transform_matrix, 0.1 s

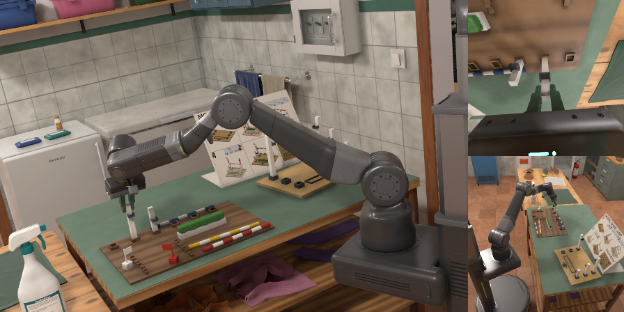R 783 282 124, 39 -16 -91, 37 93 -1, 15. Base. Camera -603 1297 763, 64 -71 -30, -77 -62 -16
matrix: -0.844 0.371 0.387 0.783 0.334 0.929 -0.162 0.282 -0.420 -0.007 -0.908 0.124; gripper: 0.015
base: 0.000 0.000 0.000

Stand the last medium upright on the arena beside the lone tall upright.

matrix: -0.843 0.371 0.389 0.783 0.334 0.929 -0.161 0.282 -0.421 -0.006 -0.907 0.133; gripper: 0.000
